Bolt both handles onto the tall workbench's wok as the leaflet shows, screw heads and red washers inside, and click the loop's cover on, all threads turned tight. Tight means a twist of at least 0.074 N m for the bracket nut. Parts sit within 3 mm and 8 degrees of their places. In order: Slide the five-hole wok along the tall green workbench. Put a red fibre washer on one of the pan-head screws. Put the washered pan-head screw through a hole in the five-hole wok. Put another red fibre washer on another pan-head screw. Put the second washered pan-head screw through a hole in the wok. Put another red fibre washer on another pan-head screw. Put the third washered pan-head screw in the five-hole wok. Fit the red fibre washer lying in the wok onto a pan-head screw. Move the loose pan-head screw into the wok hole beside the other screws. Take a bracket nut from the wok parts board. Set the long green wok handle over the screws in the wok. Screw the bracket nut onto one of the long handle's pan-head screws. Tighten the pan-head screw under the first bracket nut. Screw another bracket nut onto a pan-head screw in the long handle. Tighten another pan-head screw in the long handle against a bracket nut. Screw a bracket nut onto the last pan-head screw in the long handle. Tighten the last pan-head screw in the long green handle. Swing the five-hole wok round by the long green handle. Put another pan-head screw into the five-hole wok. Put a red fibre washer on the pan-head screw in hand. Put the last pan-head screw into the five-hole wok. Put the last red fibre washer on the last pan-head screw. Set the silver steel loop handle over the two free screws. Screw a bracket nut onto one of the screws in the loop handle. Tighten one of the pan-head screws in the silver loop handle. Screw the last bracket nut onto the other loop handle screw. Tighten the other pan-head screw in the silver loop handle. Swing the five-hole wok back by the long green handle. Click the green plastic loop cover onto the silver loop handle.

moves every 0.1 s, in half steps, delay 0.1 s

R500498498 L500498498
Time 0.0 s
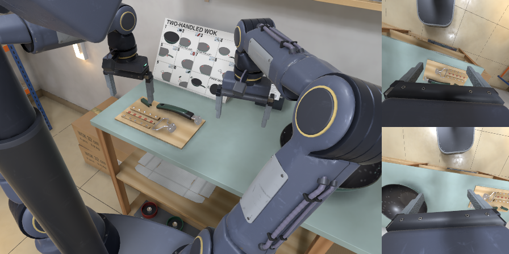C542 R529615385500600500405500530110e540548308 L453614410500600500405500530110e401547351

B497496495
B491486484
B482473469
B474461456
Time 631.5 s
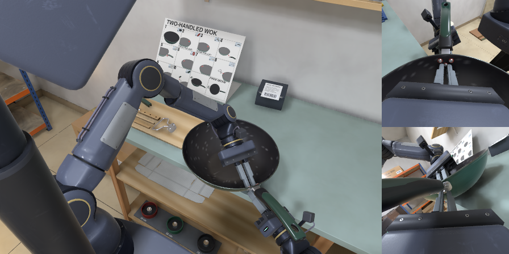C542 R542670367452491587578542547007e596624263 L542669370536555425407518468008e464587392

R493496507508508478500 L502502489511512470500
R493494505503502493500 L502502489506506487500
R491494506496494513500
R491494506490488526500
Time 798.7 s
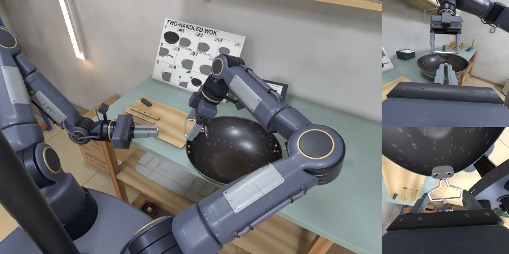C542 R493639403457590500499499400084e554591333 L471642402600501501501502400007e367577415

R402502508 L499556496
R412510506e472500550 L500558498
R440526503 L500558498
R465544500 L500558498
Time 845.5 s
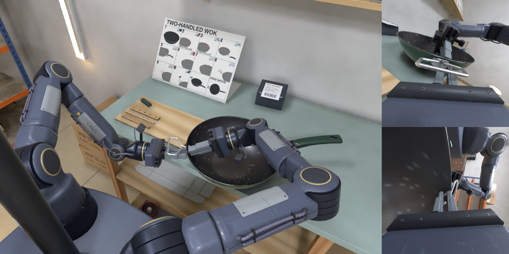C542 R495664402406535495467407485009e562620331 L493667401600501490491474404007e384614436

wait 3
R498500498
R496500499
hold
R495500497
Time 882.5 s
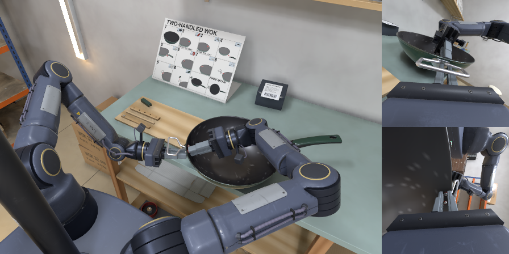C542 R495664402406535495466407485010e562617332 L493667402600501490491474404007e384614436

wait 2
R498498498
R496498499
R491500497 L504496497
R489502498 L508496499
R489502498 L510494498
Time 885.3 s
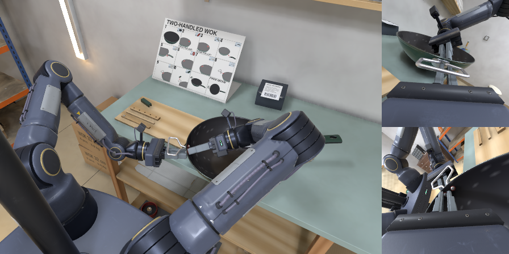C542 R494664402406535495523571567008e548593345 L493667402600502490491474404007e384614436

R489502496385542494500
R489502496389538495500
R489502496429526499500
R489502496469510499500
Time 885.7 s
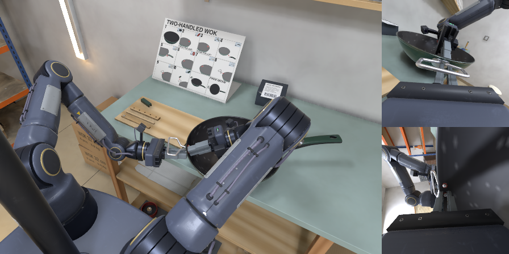C542 R494664402406535495535593493008e541588350 L493667402600502490491474404007e384614436

hold
hold
R489500498500500500505 L504496499
R489500498508496501500 L500498498
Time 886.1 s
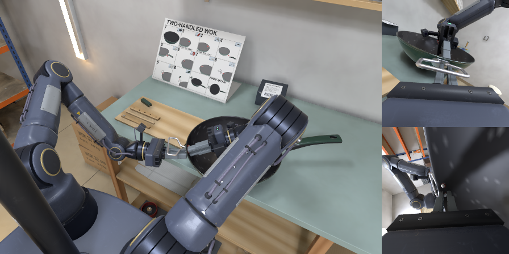C542 R494664402406535495535593486008e540587351 L493667401600502490491474404007e384614436

R495500497545482502500
R504498497584468503500 L500498498
R508498497609458505500e534526476
R506498497615456506500e536530473
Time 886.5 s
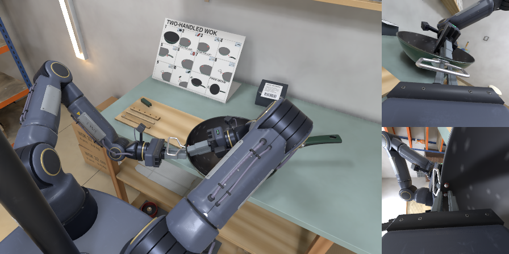C542 R494664402406535495532590528013e542588349 L493667402600501490491474404007e384614436

R502500498615458506500
R500498498611460505500
R500498498611458505500
R500498498613458504500
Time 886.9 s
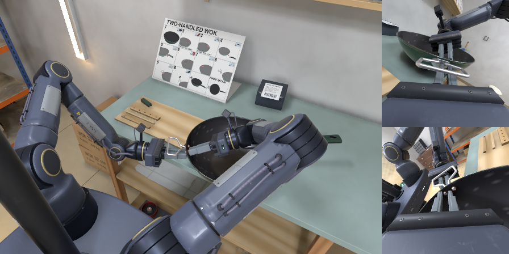C542 R495664402406535495510541591013e549594344 L493667402600501490491474404007e384614436

R500500498613458506500e530540476
R498500498615456506500
R498498498613458504500
R498498498613458504500
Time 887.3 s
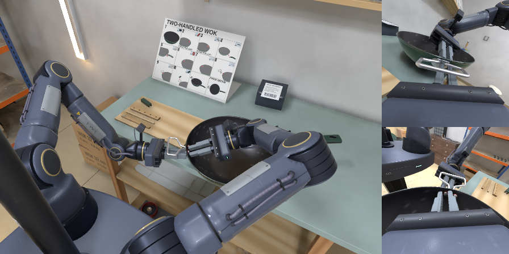C542 R495664402406535494481463591013e555601339 L493667402600501490491474404007e384614436

R500498498615458506500e526554477
R500500498613458506497
R500500498611458505500
R498498498606460503500
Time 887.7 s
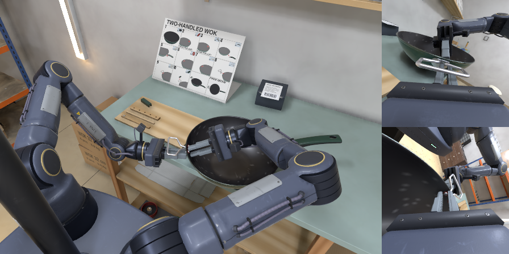C542 R495664402406535495465411529013e560610334 L493667402600501490491474404007e384614436

R500498498569474502500
R500498498527490501500
hold
hold
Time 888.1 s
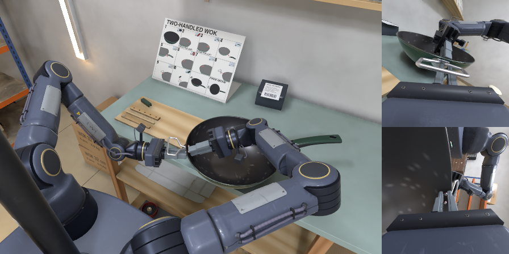C542 R495664402406535495466407485010e562617332 L493667402600501490491474404007e384614436

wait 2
R497500496
R495500497
R491502497 L504496497
R488502500 L508496499
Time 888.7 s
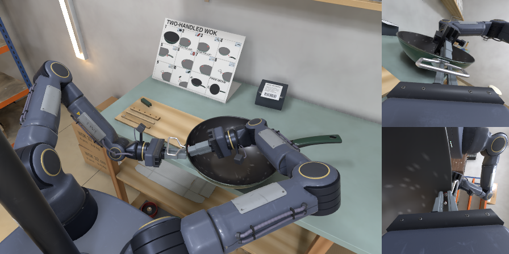C542 R494664402406535495466407486010e562617332 L493667402600501490491474404007e384614436

R489502498 L510494498
R489502498500500500490
hold
hold
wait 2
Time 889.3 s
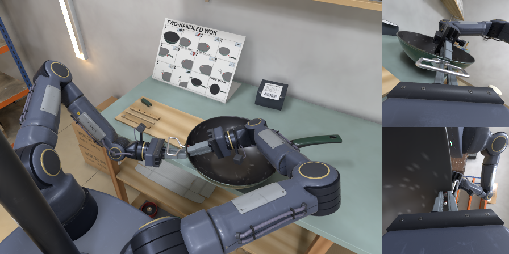C542 R494664402406535495466407486010e562617332 L493667402600502490491474404007e384614436

hold
R489502498
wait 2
L508496499518494499500
L508496501534488498500
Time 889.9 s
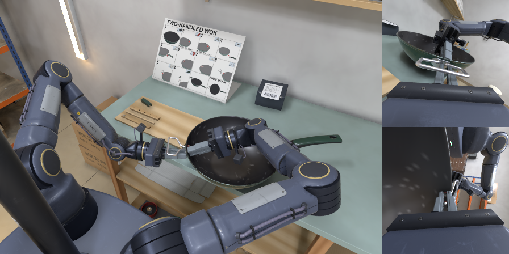C542 R494664402406535495466407486008e562617332 L493667402600502491491475404007e384614436

L508496501542484498500
L508494501544484498500
L508494501545484500500
L508494499542486498500
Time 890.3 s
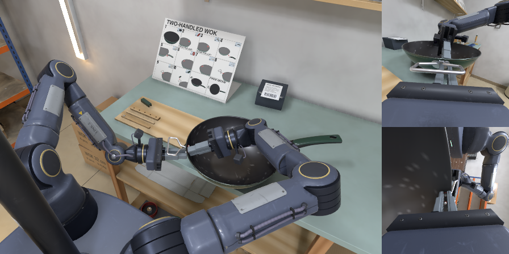C542 R494664402406535495466407486008e562616332 L493667402600502502502504400007e387614436

L508494499528492499500
R489502498496500501500 L508494497510498498500
R489502498478508500500 L509494496486506499500
R489502498459516497500 L509494494467512500500
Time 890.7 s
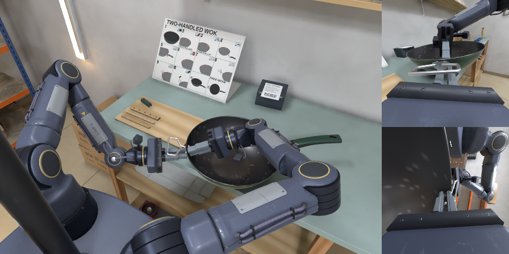C542 R494664402406535495466407488008e562616332 L493667403600502508507518402007e391614437

R490502500447520497500 L509494494459516499500
R489502498445520498500e491482516 L507494495459516497500
R489502498443520498500e491484516 L507494495457516498500
R489502498445518498500 L507494495459516499500
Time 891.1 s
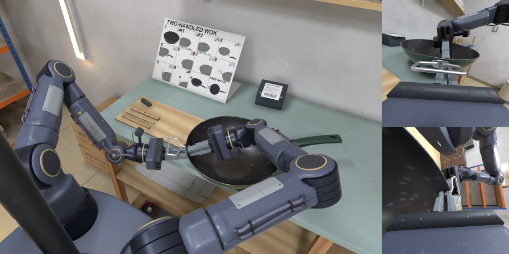C542 R494664402406535495465410527008e560612334 L493667402600502497497490401007e387614436

R489502498465512498500 L508494497473510499500
L508494499492504499500
R489502498496500499500 L508496499516494499500
L508496501534488498500
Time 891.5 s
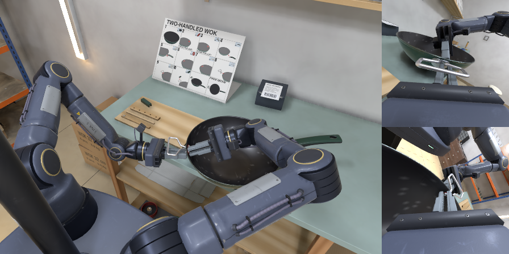C542 R494664402406535495467418547008e559609335 L493667402600502491491476403007e384614436

L508496501542484498500
L508494501542484498500
L508494501545484500500
L508494499542486498500
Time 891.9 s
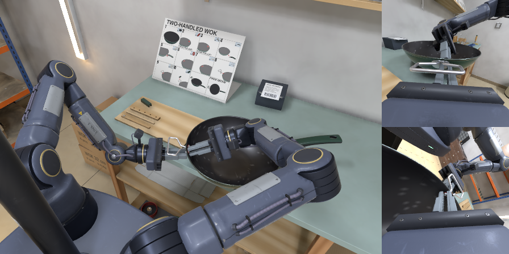C542 R494664402406535495467418547008e559609335 L493667402600502502502503400007e387614436

L508494499528490499500
R489502498496502499500 L508494497510498498500
R489502498477508498500 L508494497487506498500
R489502498457516498500 L507494495469514499500e477500498
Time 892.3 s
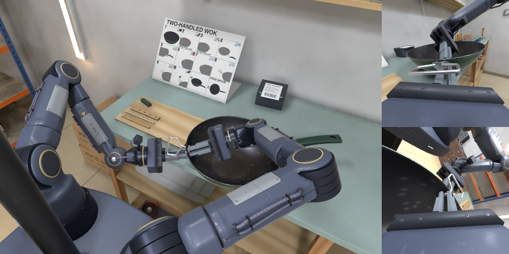C542 R494664402406535495467419549008e559609335 L493667403600502508507518402007e391614437

R489502498447520497500 L507494495459516499500
R489504498443520498500 L507494495457516500500
R489504498443520498500 L507494495457516498500
R489504498445520498500 L507494495459516497500
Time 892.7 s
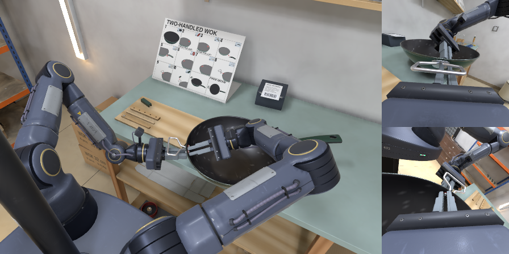C542 R494664402406534495475443578008e557605337 L493667402600503497497490401007e385615436

R489504498465512496500 L508494497473510499500
L508494497492504499500
R489504498496500499500 L508496499514494499500
L508496501532488498500
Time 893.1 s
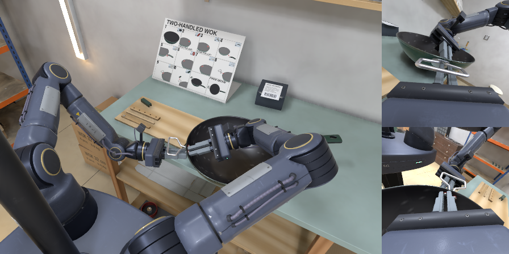C542 R494664402406535495481461590008e555602339 L493667402600501491491476403007e383615436

L508496501542484498500
L508494501544484498500
L508494501545484500500
L508494499541486501500
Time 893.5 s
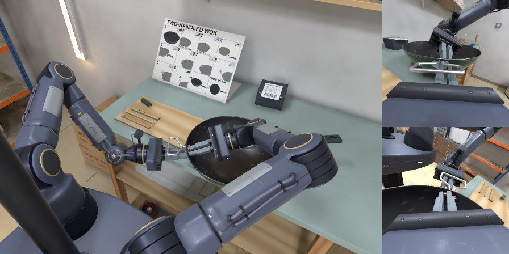C542 R494664402406535495481461590008e555602339 L493667402600502503502504400007e386615436

L508494499526492499500
hold
L508494497504500499500
hold
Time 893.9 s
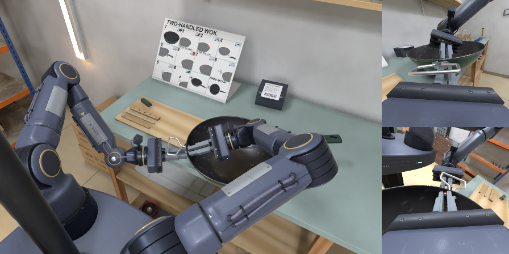C542 R494664402406535495481461590008e555602339 L493667403600502508508519402007e390615437

hold
R489504498477508498500 L508496497485508497500
R489502498457516498500 L507496495467514498500
R489502498444520496500 L507494495457516500500
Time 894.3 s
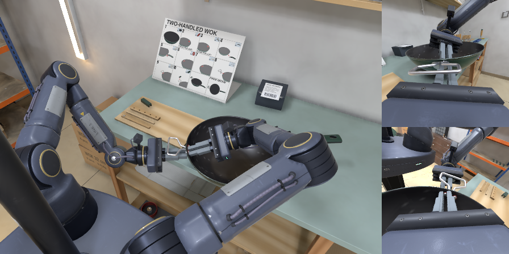C542 R494664402406535495484470594008e555601339 L493667402600502505505512401007e389615437

R489502498443520498500 L507494495457516500500
R489502498441520498500e487490517 L507494495457516498500
R489504498447518497500e488492514 L507494495459516499500
R489504498465512498500 L508494497473510499500
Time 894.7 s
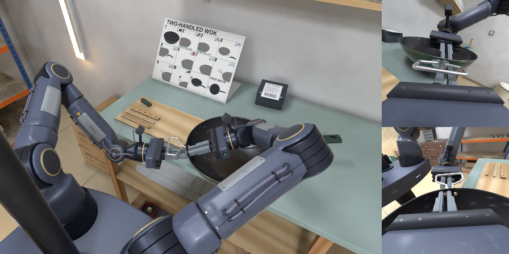C542 R494664402406534495498509600008e552598341 L493667402600502493494482402007e384615436

L508494497492502499500
L508494499514494498500
L508496501532488498500
L508496501542486498500
